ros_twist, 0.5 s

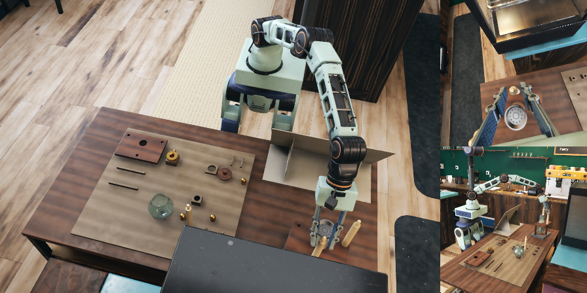R 752 294 1078, 44 2 -90, 4 -100 0, 36. Base. Camera 1271 115 2060, -61 -14 -78, -25 97 1

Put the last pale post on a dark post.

twist: {linear: {x: -0.005, y: -0.031, z: 0.121}, angular: {x: 0.00, y: 0.03, z: -0.01}}
gripper: {position: 0.040}
cmd_vel: {linear: {x: 0.000, y: 0.000}, angular: {z: 0.000}}
